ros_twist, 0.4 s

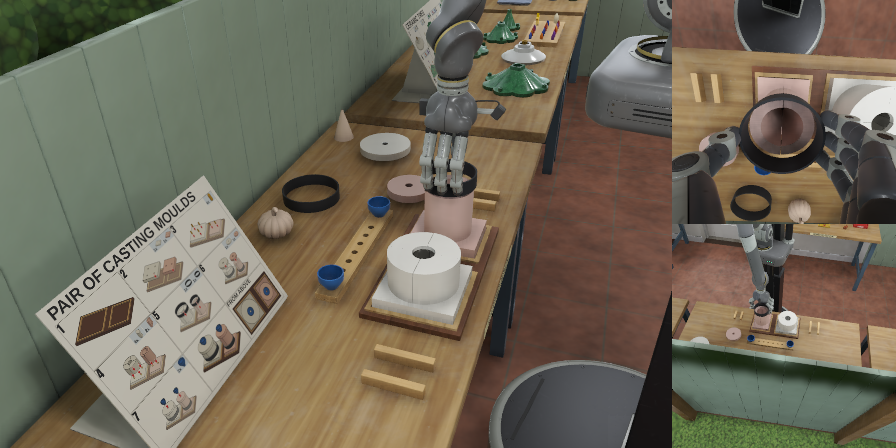R 412 132 1010, -1 0 -100, -20 98 0, 107, tips 0 -68 176, 30 55 178, 0 62 178, -30 56 178. Base. Camera -64 1173 1619, 51 -67 -54, -82 -57 -7

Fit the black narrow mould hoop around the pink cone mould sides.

twist: {linear: {x: 0.001, y: -0.001, z: -0.023}, angular: {x: 0.01, y: -0.01, z: 0.00}}
gripper: {position: 0.092}
thumb: {thumb_x: 0.000, thumb_y: 0.000, thumb_z: 0.000}
index: {index_x: 0.000, index_y: 0.000, index_z: 0.000}
middle: {middle_x: 0.000, middle_y: 0.000, middle_z: 0.000}
ring: {ring_x: 0.000, ring_y: 0.000, ring_z: 0.000}
cmd_vel: {linear: {x: 0.000, y: 0.000}, angular: {z: 0.000}}
